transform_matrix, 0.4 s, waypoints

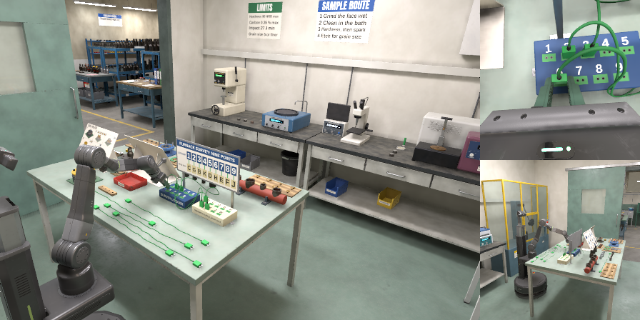R 693 134 95, 57 1 -82, 2 -100 0, 24. Base. Camera -378 -1280 948, 73 58 -36, 63 -77 4
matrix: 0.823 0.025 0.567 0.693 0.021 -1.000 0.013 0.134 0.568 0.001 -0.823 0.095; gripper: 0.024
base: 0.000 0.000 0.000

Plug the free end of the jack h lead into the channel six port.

matrix: 0.823 0.025 0.568 0.693 0.021 -1.000 0.014 0.134 0.568 0.001 -0.823 0.080; gripper: 0.000
